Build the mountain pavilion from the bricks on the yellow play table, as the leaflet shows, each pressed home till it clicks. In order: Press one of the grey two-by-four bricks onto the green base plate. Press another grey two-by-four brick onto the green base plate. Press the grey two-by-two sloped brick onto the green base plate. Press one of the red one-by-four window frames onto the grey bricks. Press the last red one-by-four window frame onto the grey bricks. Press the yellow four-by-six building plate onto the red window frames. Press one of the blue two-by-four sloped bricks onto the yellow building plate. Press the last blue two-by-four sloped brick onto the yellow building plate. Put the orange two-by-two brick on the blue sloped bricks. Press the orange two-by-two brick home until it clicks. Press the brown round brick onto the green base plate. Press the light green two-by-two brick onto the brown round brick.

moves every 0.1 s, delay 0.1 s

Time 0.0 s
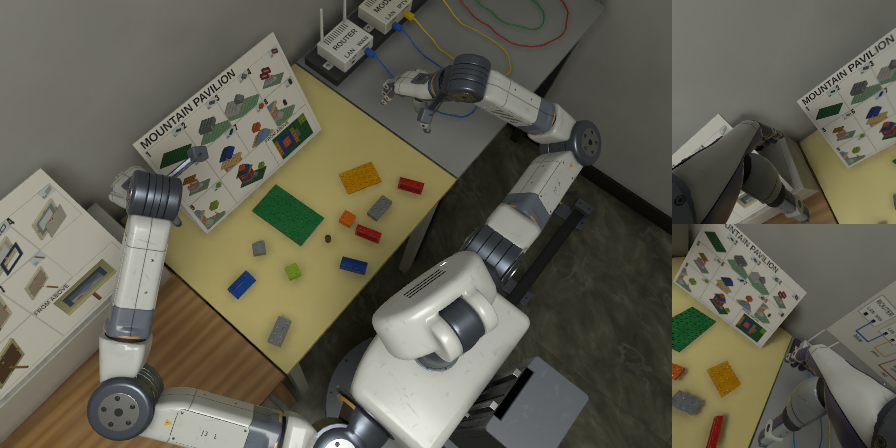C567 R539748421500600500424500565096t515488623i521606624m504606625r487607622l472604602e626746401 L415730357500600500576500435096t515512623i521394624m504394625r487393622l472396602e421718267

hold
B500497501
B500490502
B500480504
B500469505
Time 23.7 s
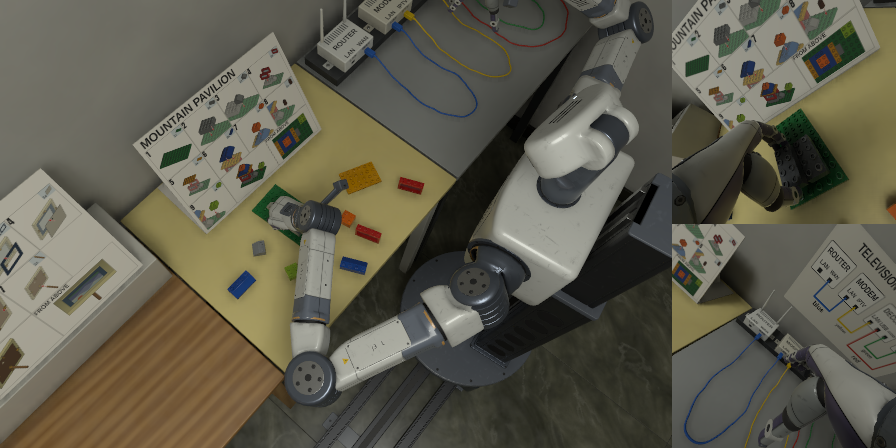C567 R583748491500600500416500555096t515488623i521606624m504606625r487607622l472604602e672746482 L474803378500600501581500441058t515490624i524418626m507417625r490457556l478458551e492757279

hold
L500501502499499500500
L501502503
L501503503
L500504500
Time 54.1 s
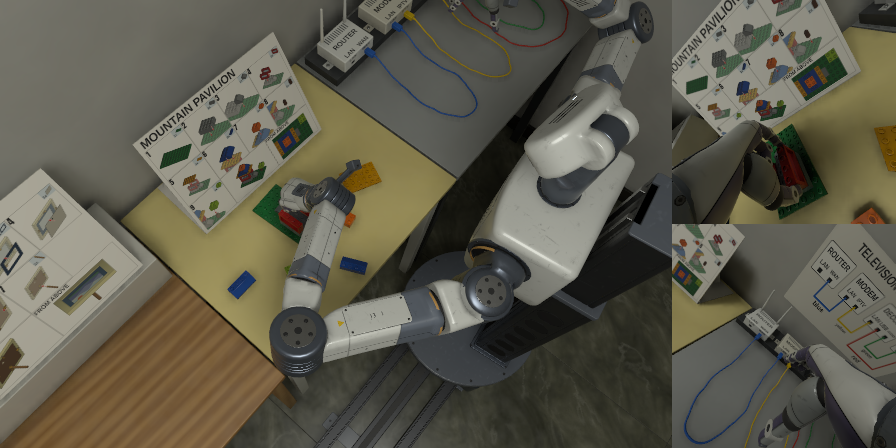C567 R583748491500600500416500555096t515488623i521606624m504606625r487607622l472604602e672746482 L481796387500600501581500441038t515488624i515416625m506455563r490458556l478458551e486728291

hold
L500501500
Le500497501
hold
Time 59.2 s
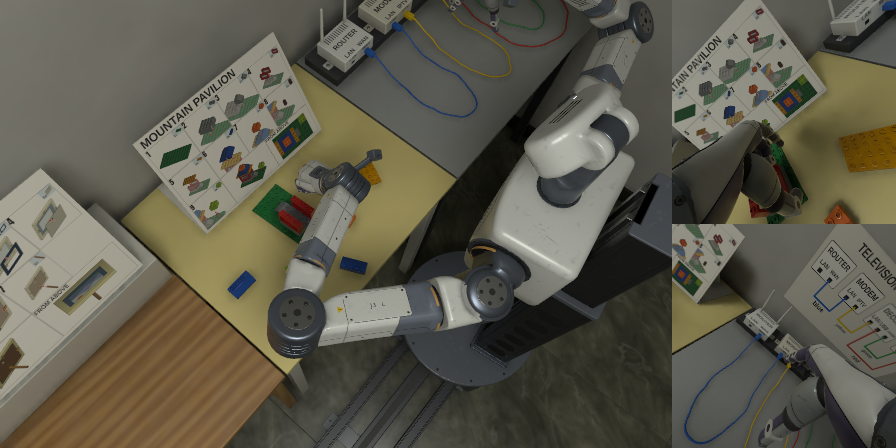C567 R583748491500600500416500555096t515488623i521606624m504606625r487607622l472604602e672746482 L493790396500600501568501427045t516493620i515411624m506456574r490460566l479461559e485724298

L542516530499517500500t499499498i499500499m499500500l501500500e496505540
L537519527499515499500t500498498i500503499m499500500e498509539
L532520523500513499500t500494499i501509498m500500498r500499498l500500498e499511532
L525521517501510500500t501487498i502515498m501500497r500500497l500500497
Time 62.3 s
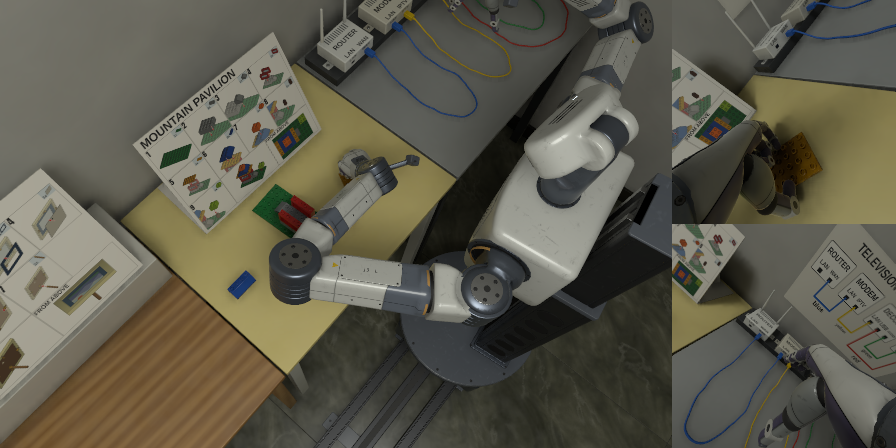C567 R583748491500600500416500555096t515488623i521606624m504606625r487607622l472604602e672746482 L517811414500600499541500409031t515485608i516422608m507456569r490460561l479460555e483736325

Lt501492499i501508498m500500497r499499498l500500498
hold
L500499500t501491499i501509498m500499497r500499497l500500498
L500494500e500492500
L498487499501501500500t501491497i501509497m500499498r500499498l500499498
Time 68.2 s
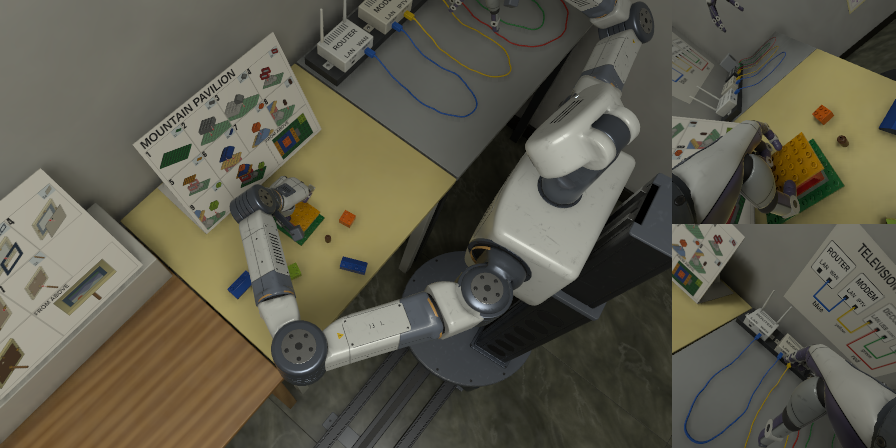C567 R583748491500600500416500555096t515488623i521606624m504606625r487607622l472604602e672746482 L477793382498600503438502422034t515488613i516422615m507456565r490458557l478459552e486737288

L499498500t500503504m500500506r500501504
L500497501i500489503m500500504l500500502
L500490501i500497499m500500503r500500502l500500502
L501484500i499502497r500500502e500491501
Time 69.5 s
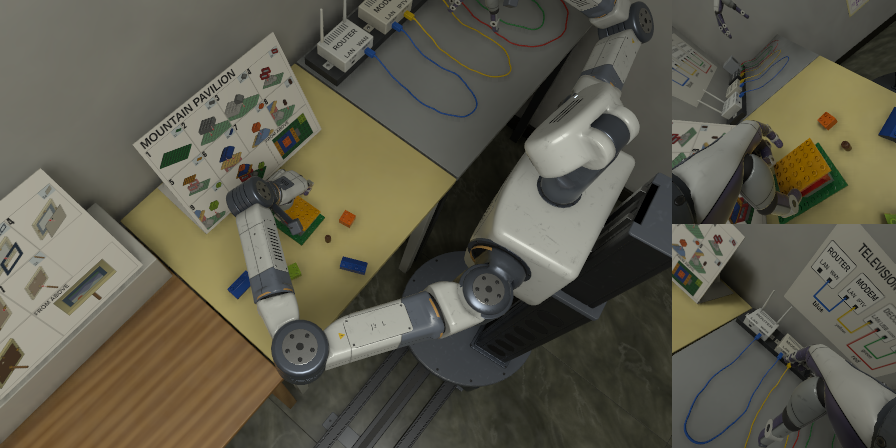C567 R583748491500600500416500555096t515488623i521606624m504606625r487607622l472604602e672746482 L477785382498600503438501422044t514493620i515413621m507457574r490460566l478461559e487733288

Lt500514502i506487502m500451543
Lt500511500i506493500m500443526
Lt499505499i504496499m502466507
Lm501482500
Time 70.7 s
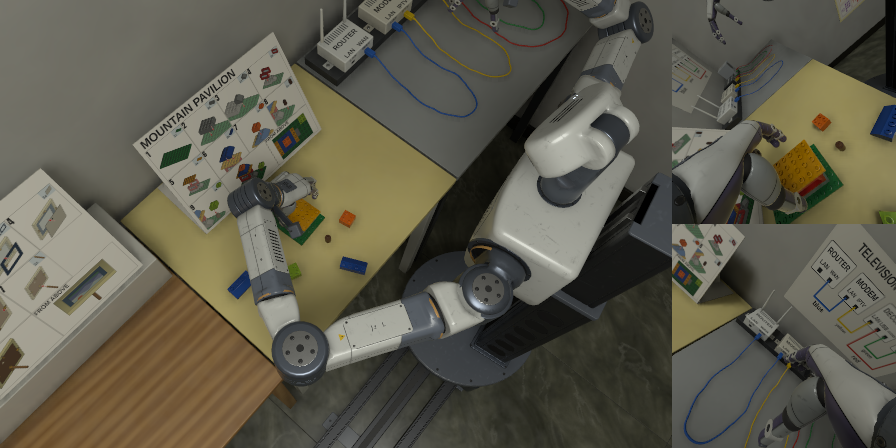C567 R583748491500600500416500555096t515488623i521606624m504606625r487607622l472604602e672746482 L479786380498600503432501427083t515502625i524404625m506404625r490460566l478461559e487733287

L529505476499527499500t499500500
L531506473499529499500t500499500e502501495
L531507472499530500500e502498495
L531508473498530500500
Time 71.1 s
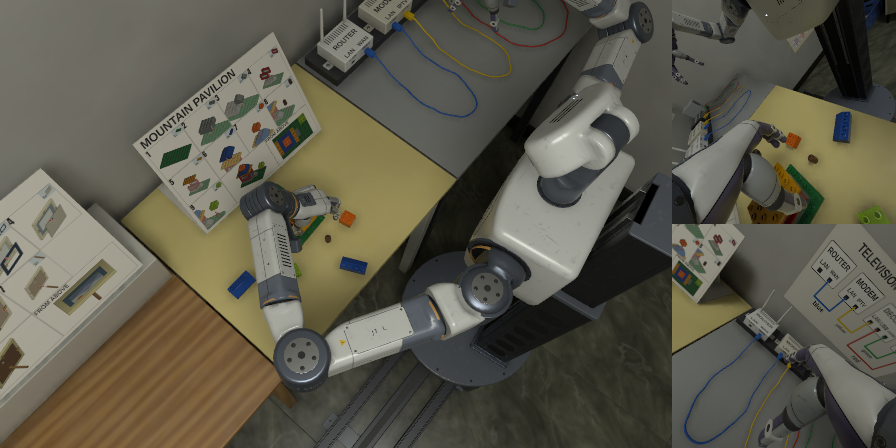C567 R583748491500600500416500555096t515488623i521606624m504606625r487607622l472604602e672746482 L491788370499600503410501457081t515501625i524405625m506405625r490460566l478461559e488735284

L531509474498529499500
L529511475499527499500
L527514477499525500500
L522516481499521500500
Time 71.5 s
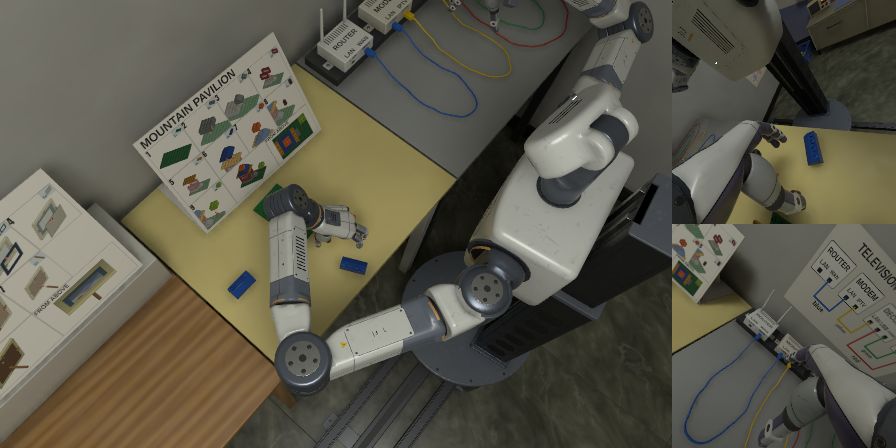C567 R583748491500600500416500555096t515488623i521606624m504606625r487607622l472604602e672746482 L504792359500600501400500498081t515501625i524405625m506405625r490460566l478461559e488736283

L518517486499517500500
L511516491499511500500
L506514495499505500500e499502503
L502509498
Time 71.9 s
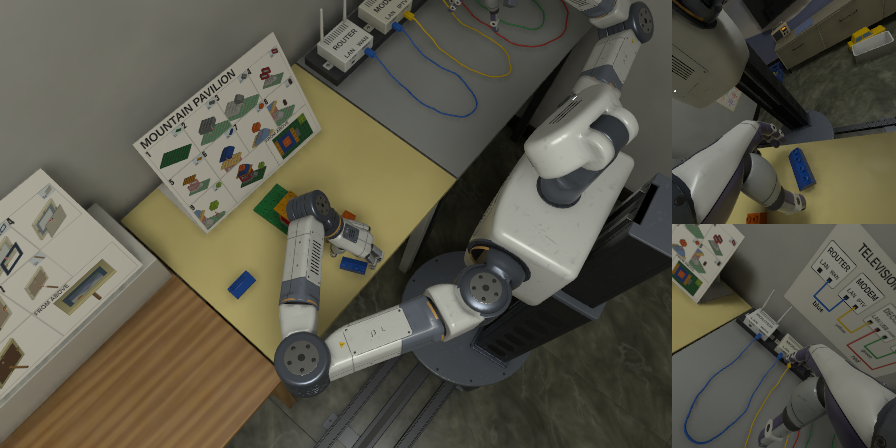C567 R583748491500600500416500555096t515488623i521606624m504606625r487607622l472604602e672746482 L512799353500600500403500523081t515501625i524405625m506405625r490460566l478461559e488739283

L501505499500501500500
L500502500
hold
hold
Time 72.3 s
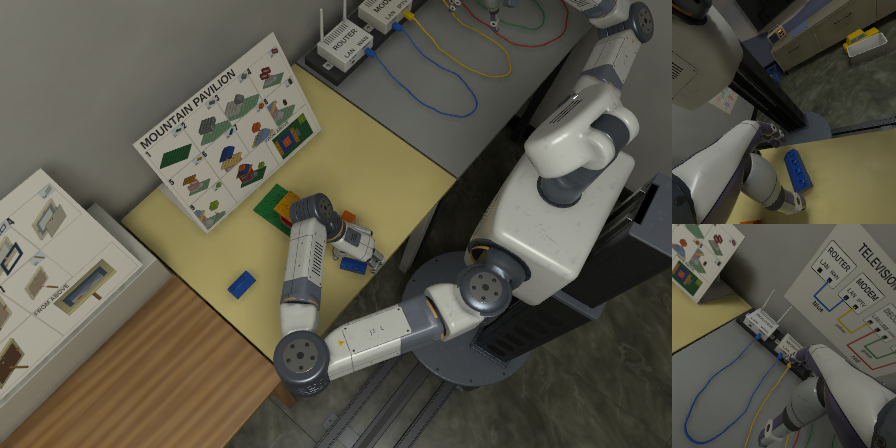C567 R583748491500600500416500555096t515488623i521606624m504606625r487607622l472604602e672746482 L513802352500600500403500525081t515501625i524405625m506405625r490460566l478461559e488739284

L500506501
L500512501500501500500t500496500i500505500m500505500
L500514501
L500511500t500496500i500505500m500505500
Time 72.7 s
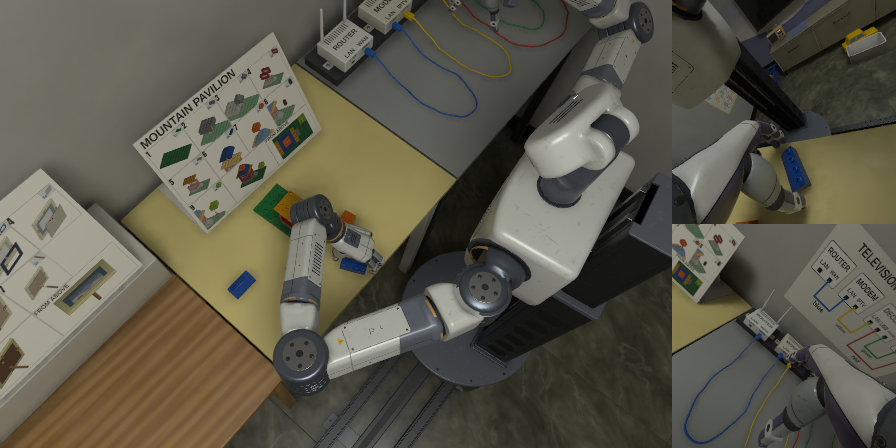C567 R583748491500600500416500555096t515488623i521606624m504606625r487607622l472604602e672746482 L513805353500600500403500526076t515499625i524408625m506408625r490460566l478461559e488740284

L500507500t500496500i500505500m500505500
Lt500496500i500505500m500505500
Lt500496500i500505500m500505500
L500500500t500496500i500505500m500505500
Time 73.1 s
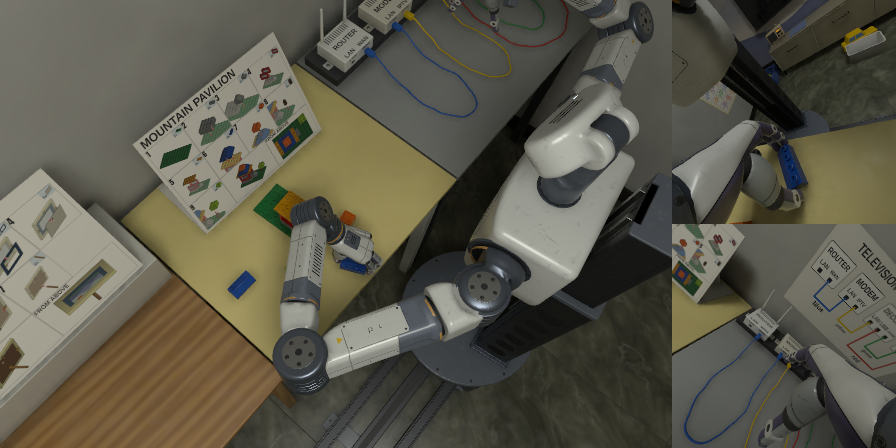C567 R583748491500600500416500555096t515488623i521606624m504606625r487607622l472604602e672746482 L513807353500600500403500526065t515494625i524414625m506414625r490460566l478461559e487742285

Lt500496500i500505500m500505500
Lt500501500i500501500m501500500
Lt500488500i500505500m500505499r500499499l501500499
Lt501475497i499510499m500510498r500500497l501500497
Lt502466494i499515498m499515496
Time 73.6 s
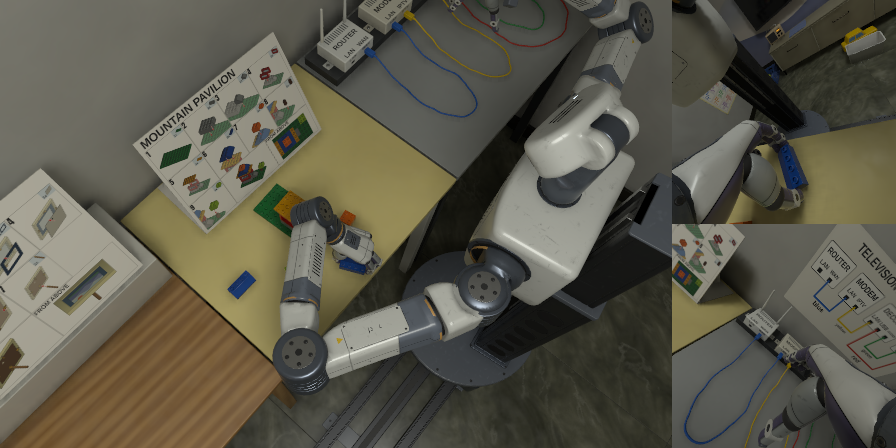C567 R583748491500600500416500555096t515488623i521606624m504606625r487607622l472604602e672746482 L513807353500600500403500526061t515493625i524417625m506417625r490460566l479461559e487741285

Lt502468494i499516498r500500497l501500497
Lt502467494i499518498m500518496r500500497
Lr500500497l501499498
L500499500r500500497l500500498
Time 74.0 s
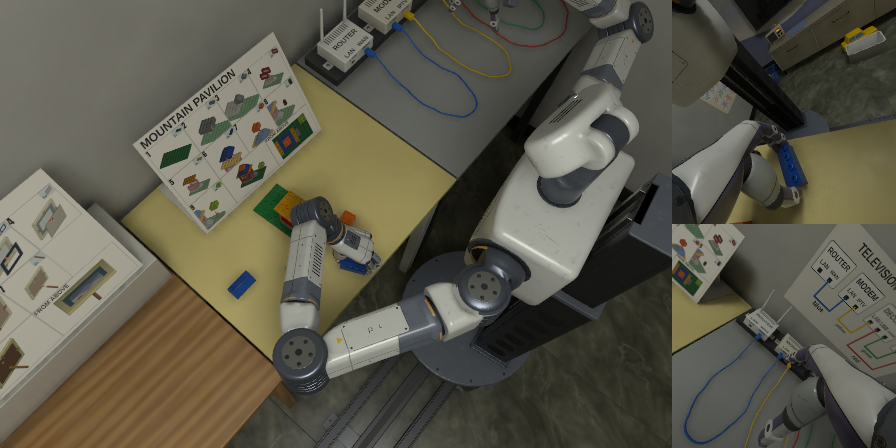C567 R583748491500600500416500555096t515488623i521606624m504606625r487607622l472604602e672746482 L513807353500600500403500526058t515490625i524417625m506417625r491460562l479461556e487741285

L500493500
L498485501500498500500t503467493r499499497l500500498
L492475507500492500500
Re500499500 L484467514500486500500e500486499
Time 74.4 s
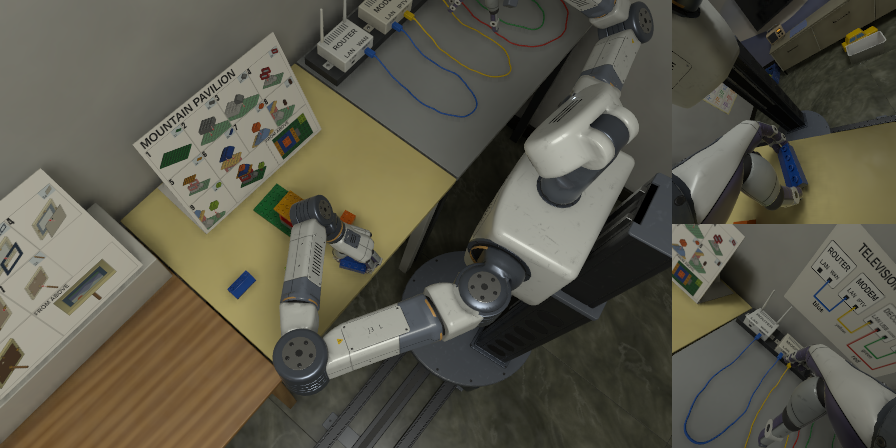C567 R583748491500600500416500555096t515488623i521606624m504606625r487607622l472604602e672746482 L512804353500600500403500525058t515491625i524418625m507418625r490460559l479461553e488740284

L475466521500478500500r500499499l500499499e500485500
L470470526499472500500e499487504
L467475529500470500500
L466478530500469500500r500499499l500499499
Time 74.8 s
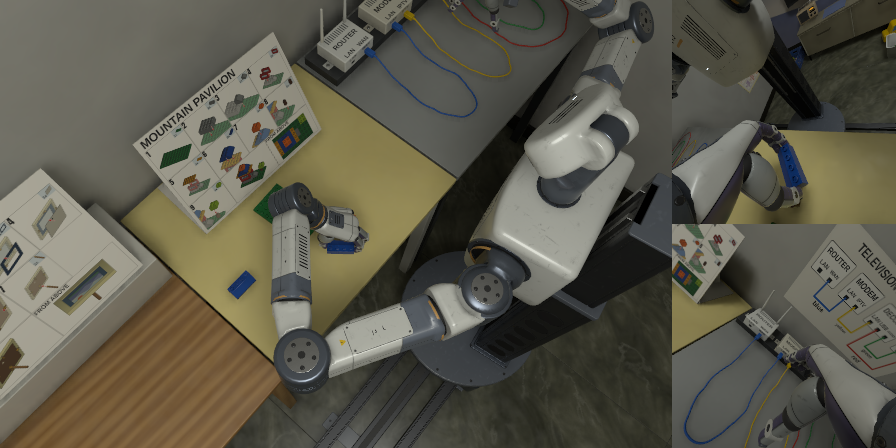C567 R583748491500600500416500555096t515488623i521606624m504606625r487607622l472604602e672746482 L503791361500600499400500495058t515491624i524418625m507418625r490459557l479460552e488735285

L465483529500468500500
L464486530500468500500
L466491529500469500500e498492508
L468496528500471501500
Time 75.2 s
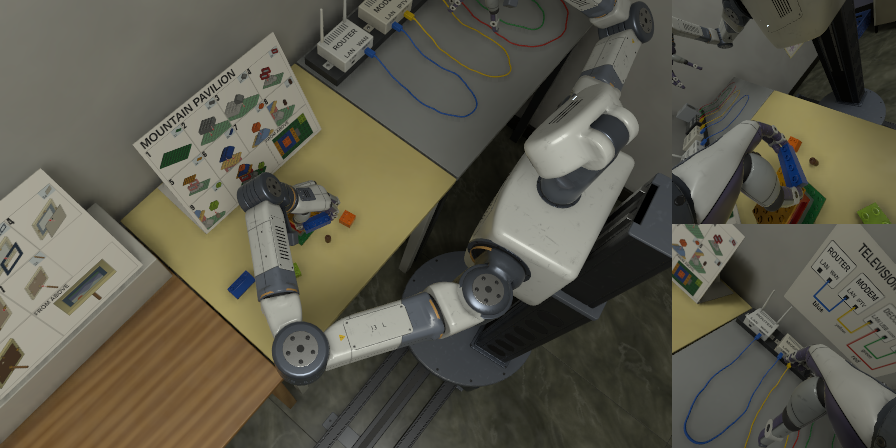C567 R583748491500600500416500555096t515488623i521606624m504606625r487607622l472604602e672746482 L488783373501600499413500451058t515491624i524418625m507418625r490458556l478459551e486733288

L473503523500475501500
L479509518500480501500
L487513511500488501500
L494514505501495501500
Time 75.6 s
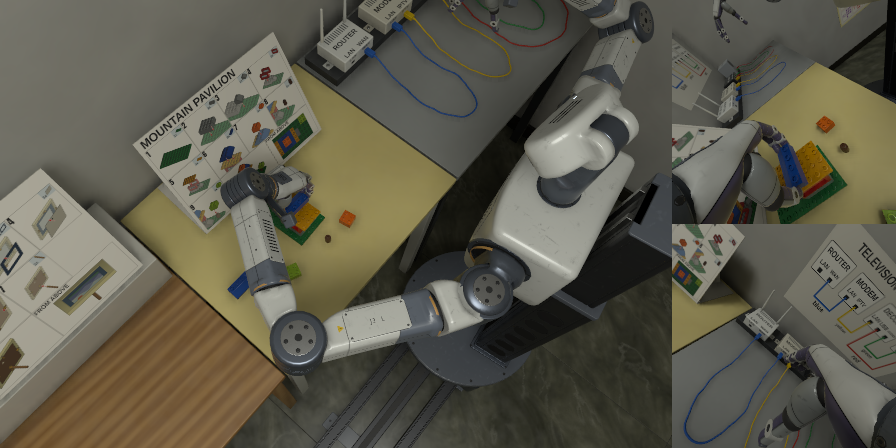C567 R583748491500600500416500555096t515488623i521606624m504606625r487607622l472604602e672746482 L476783383501600499437500423058t515491624i524418625m507418625r490458556l478459551e485732291

L498510501
L500505500500500500500
L500501500500500500500
hold
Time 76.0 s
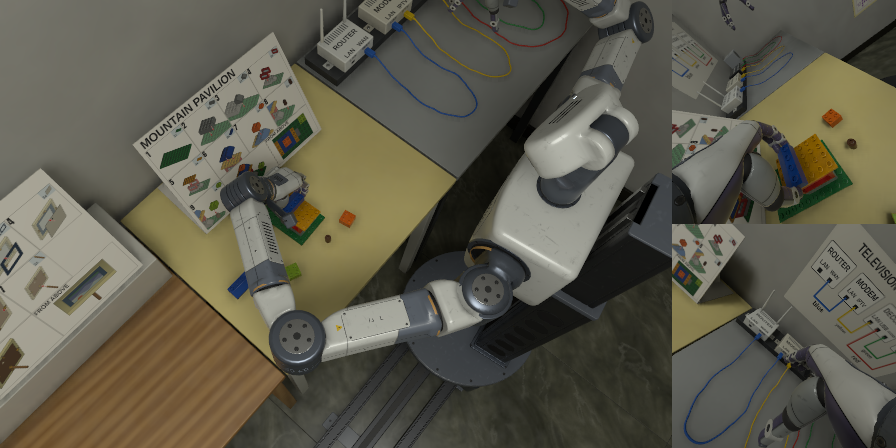C567 R583748491500600500416500555096t515488623i521606624m504606625r487607622l472604602e672746482 L474787384501600499440500420058t515491624i524418625m507418625r490458556l478459551e485733292

hold
hold
L501501502
L501503503
L500504503t504467494r499499499
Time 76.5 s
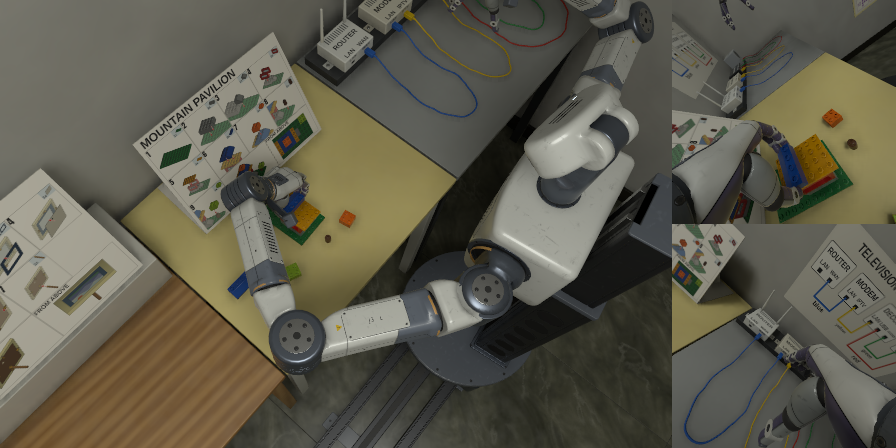C567 R583748491500600500416500555096t515488623i521606624m504606625r487607622l472604602e672746482 L474787385501600499440500420058t515491624i524418625m507418625r490458556l478459551e485733292

L500504501
L500503500
L500503499
hold
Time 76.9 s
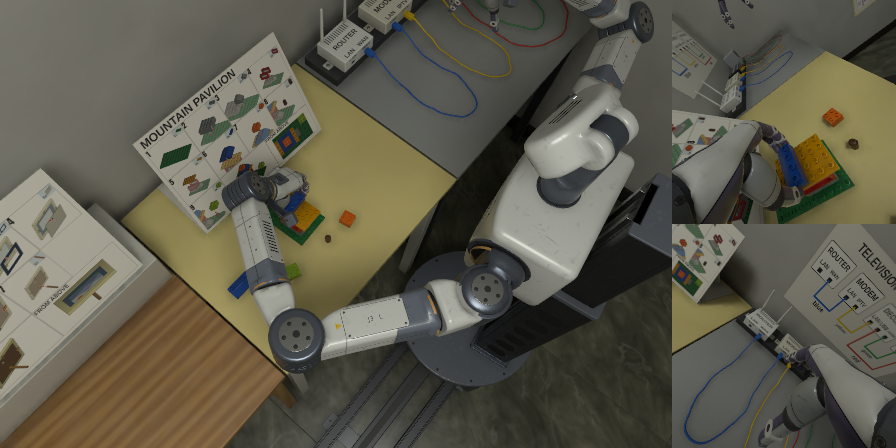C567 R583748491500600500416500555096t515488623i521606624m504606625r487607622l472604602e672746482 L475789385501600499440500420058t517491624i524418625m507418625r489457556l478459551e485734293

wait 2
L499502499500501499500
L498502499500502499500
Lt501467494m499516497
hold
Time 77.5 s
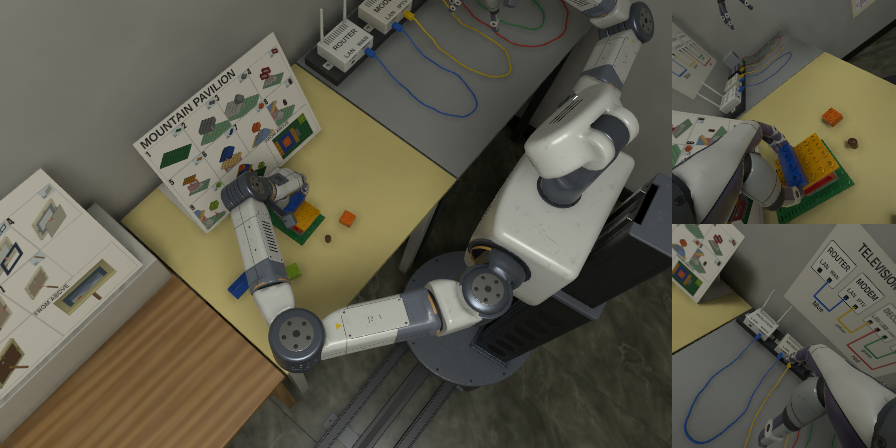C567 R583748491500600500416500555096t515488623i521606624m504606625r487607622l472604602e672746482 L474789385501600500439500421058t517491624i524418625m507418625r489457556l478459551e485734293

L500501500
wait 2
L500505500
L500508500
L500511500t500466494
L499514500
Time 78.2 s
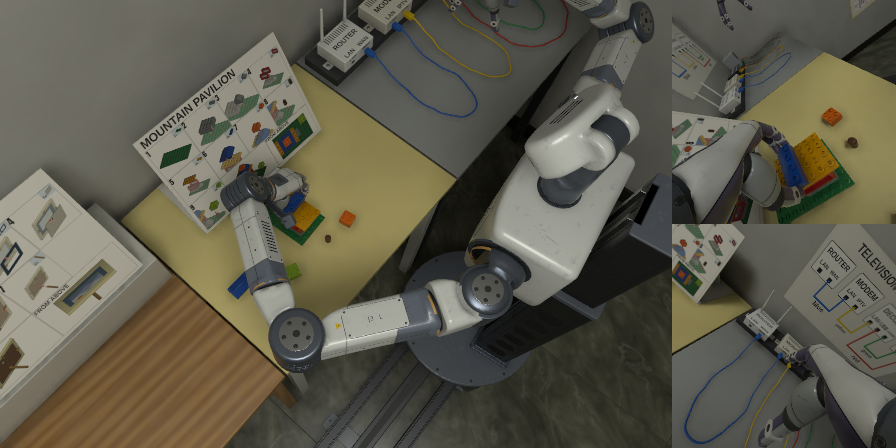C567 R583748491500600500416500555096t515488623i521606624m504606625r487607622l472604602e672746482 L474789385501600500439501421058t517491624i524418625m506419625r489457556l478459551e485735293

L499517500e500502501
L499519500
L499518500
hold
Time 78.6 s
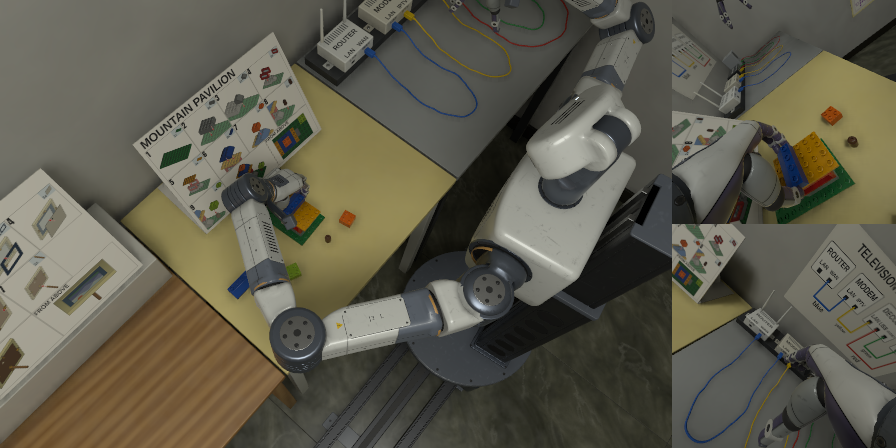C567 R584748491500600500416500555096t515488623i521606624m504606625r487607622l472604602e672746482 L474790385501600500439501421058t517491624i524419625m506419625r489457556l478459551e485734293

hold
L499517499
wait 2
L499509500t500482499i499508500m500508499
L500502500499500500500t500499500i500501500m500501500
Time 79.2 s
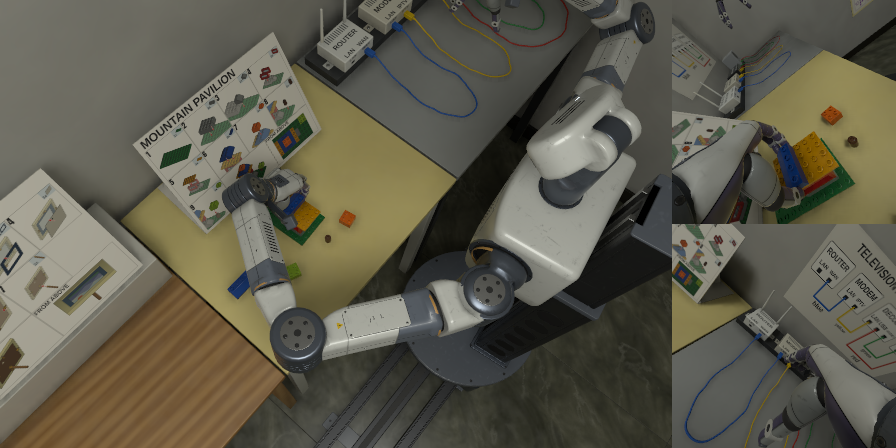C567 R584748491500600500416500555096t515488623i521606624m504606625r487607622l472604602e672746482 L474790385501600500439501421058t517492624i524419625m506419625r489457556l478459551e485735293

L500501500500500500500t500502500i500498500m500498500
Lt500503500i500496500m500496500
Lt499506500i500491500m500491500r500501502l500501501
L500500500t499505500m500492500r500502506l501502505
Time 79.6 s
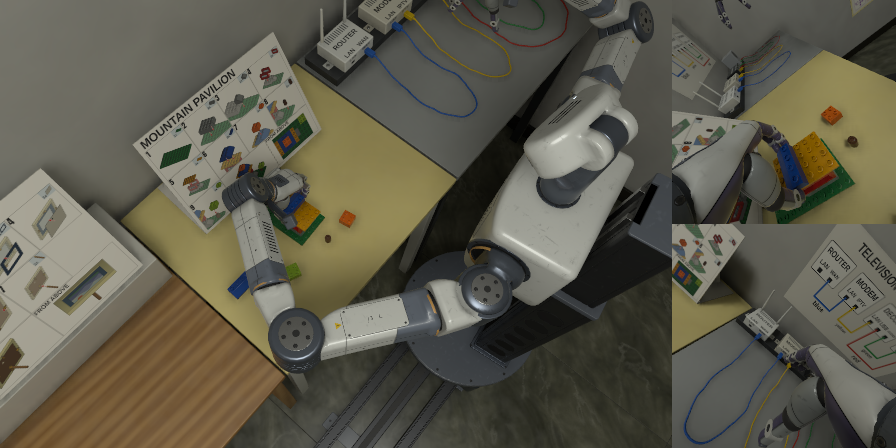C567 R583748491500600500416500555096t515488623i521606624m504606625r487607622l472604602e672746482 L474790385501600500439500421063t517495624i524416625m506417625r489457556l478459551e485735293

Lt499502500r500501504l501502505
L500498500t499499500i500499500l501502504
L500493500t499498500r500501505l500500504
L500487499
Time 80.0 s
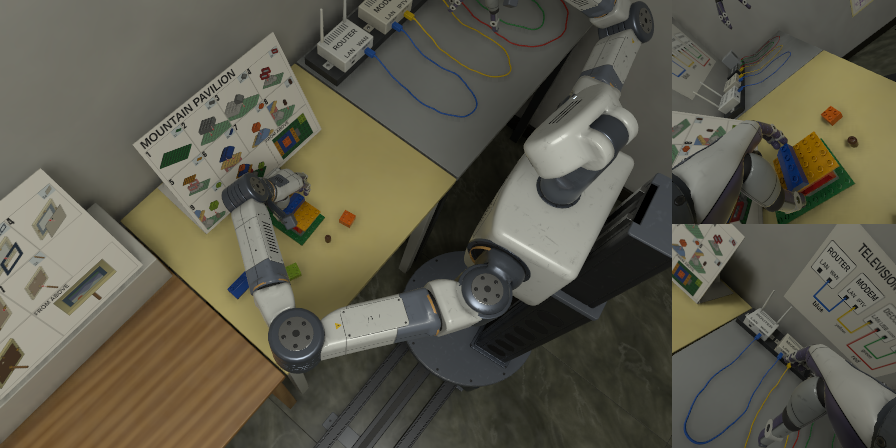C567 R583748491500600500416500555096t515488623i521606624m504606625r487607622l472604602e672746482 L474790385501600500439500421075t515498624i524409625m506409625r490459561l479461556e485735293

L497480495r500501504
L492477488t500503500i500496500m500496501l501500501
L482483474500501500500e505494484
L473491460t500503500m500497500e507497478
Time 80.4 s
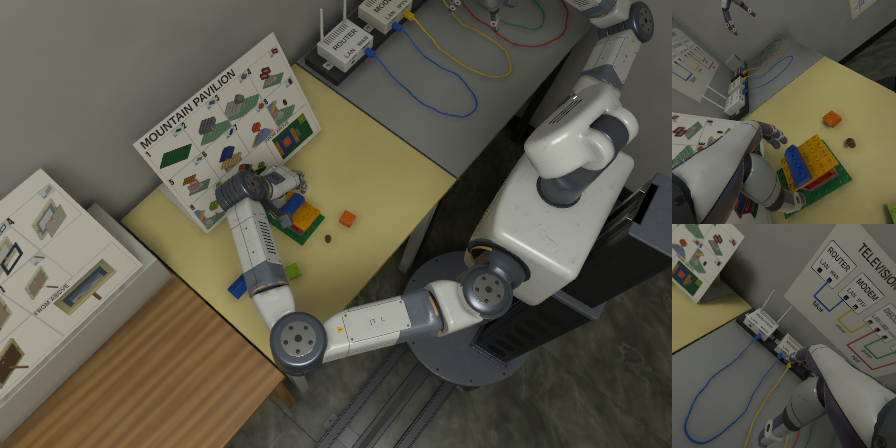C567 R583748491500600500416500555096t515488623i521606624m504606625r487607622l472604602e672746482 L472782382501600500439501421078t515499624i524407626m506407625r490460565l479461559e486732291

L468500453500501500500e508503476
L467508451500502500500e507505480
L468515452e507507482
L468518453499501500500e506506486
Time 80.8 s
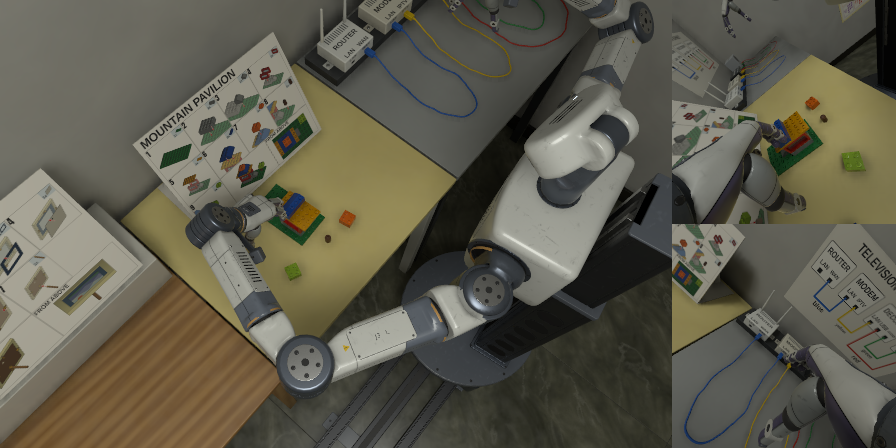C567 R583748491500600500416500555096t515488623i521606624m504606625r487607622l472604602e672746482 L459783362500600501437501422081t515501624i524405625m506405625r490460566l479461559e489733282

L471523456499501500500
L474527461
L480528470499501501500
L486527480
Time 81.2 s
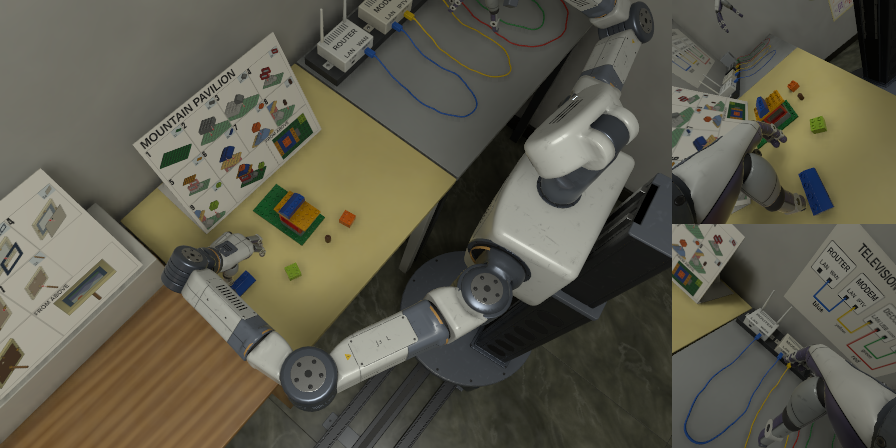C567 R583748491500600500416500555096t515488623i521606624m504606625r487607622l472604602e672746482 L449791346501600501436501423081t515501624i524405625m506405625r490460566l479461559e491736277

L493522489
L497516495
L499509499
L499504500
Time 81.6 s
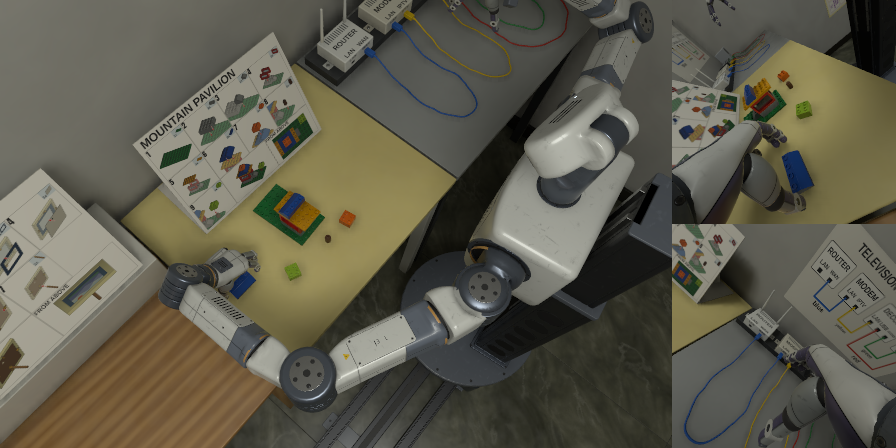C567 R583748491500600500416500555096t515488623i521606624m504606625r487607622l472604602e672746482 L445801340500600500436500423081t515501624i524405625m506405625r490460566l479461559e491740277

hold
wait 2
L500506501
L499513502500501500500t500495500i500505500m500505500
L499515502
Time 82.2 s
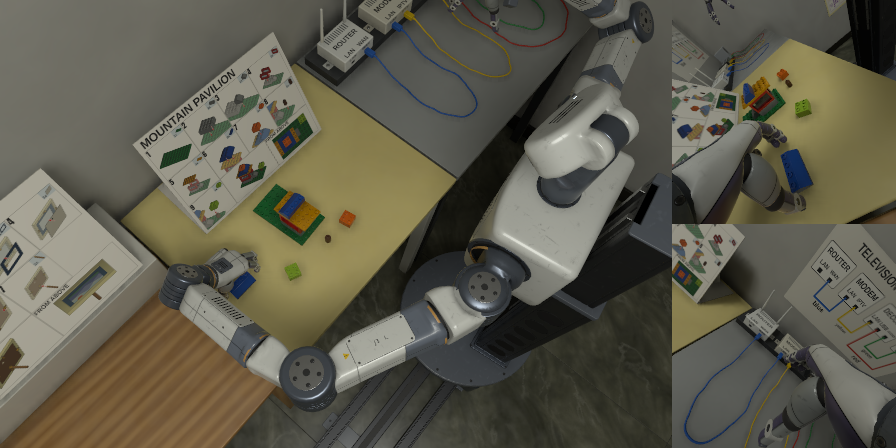C567 R583748491500600500416500555096t515488623i521606624m504606625r487607622l472604602e672746482 L445802340500600500436500423081t515501624i524405625m506405625r490460566l479461559e491740278

L499512501t500495500i500505500m500505500
L499507500t500495500i500505500m500505500
Lt500495500i500505500m500505500
Lt500496500i500505500m500505500
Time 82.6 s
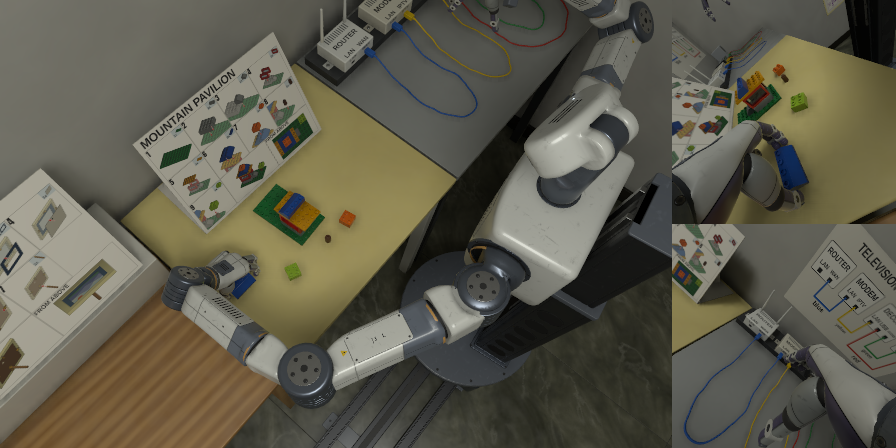C567 R583748491500600500416500555096t515488623i521606624m504606625r487607622l472604602e672746482 L445807340500600500435500424069t515495624i524412625m506411625r490460566l479461559e490742279

Lt500496500i500505500m500505500
Lt500501500i500505500m500505500
Lt500495500i500502500m500502500
Lt501482499i499506500m500506499r500499498l500500498
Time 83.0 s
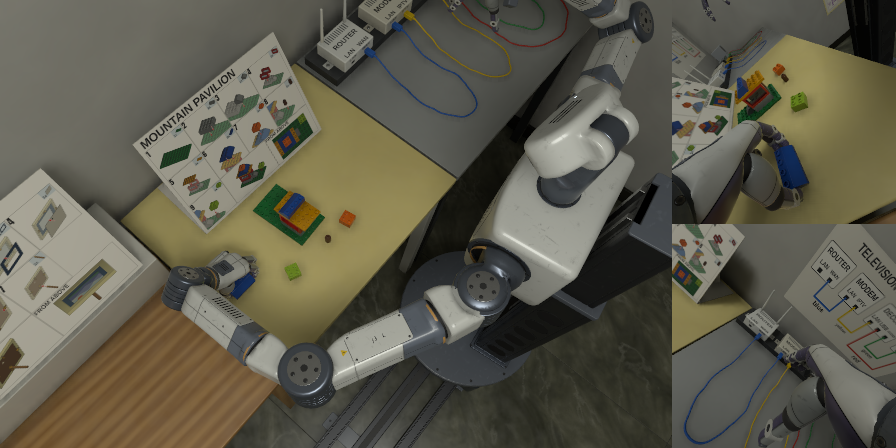C567 R583748491500600500416500555096t515488623i521606624m504606625r487607622l472604602e672746482 L444807340500600500435500424062t515493624i524416625m506416625r490460566l479461559e490742279

Lt502469496i499511499m500511498r500500497
Lt502467494i499515498m500514497l501500497
Lt502467493i499518497m499517496r500500497
Lr500500497l501499498
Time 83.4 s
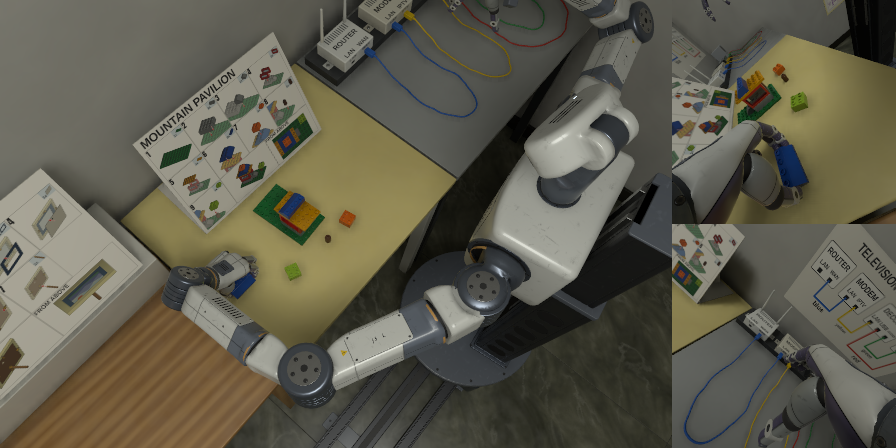C567 R583748491500600500416500555096t515488623i521606624m504606625r487607622l472604602e672746482 L444807340500600500435500424058t515490624i524417626m507417625r490460563l479461557e490742279

Ll500499498
L500499500i498517498r500499497l500500498
L501494500l500500498e501494498
L502486502
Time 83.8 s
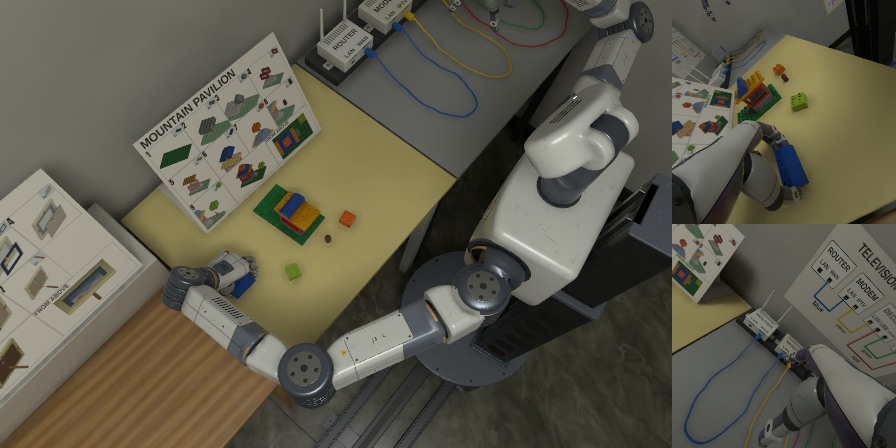C567 R583748491500600500416500555096t515488623i521606624m504606625r487607622l472604602e672746482 L444807340500600500435500424058t515490624i524418625m506417625r490460560l479460554e490742279

L507474508r500499498l500499498
L515465515500499500500
L524462525500498500500
L531466532500498500500r500499499l500499499e503487495
